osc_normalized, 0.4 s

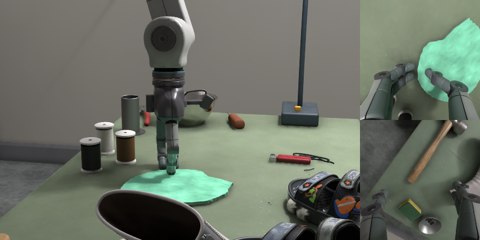R 677 34 144, 0 0 -100, 0 100 0, 126, tips 0 -75 146, 12 74 147, -12 74 147. L 221 626 17, 8 -4 -100, 89 -44 9, 19, tips 0 19 144, 12 -17 146, -12 -17 146. Camera 1051 92 367, -80 54 -26, 56 83 0

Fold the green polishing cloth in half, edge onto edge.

[0.000, 0.000, 0.000, 0.000, 0.000, 0.000, -1.00, 0.000, 0.000, 0.000, 0.000, 0.000, 0.000, 0.000, 0.000, 0.000, 0.028, -0.013, -0.006, 0.000, 0.000, 0.000, 0.95, 0.000, -0.027, -0.004, 0.000, 0.022, -0.006, 0.000, 0.022, -0.006]
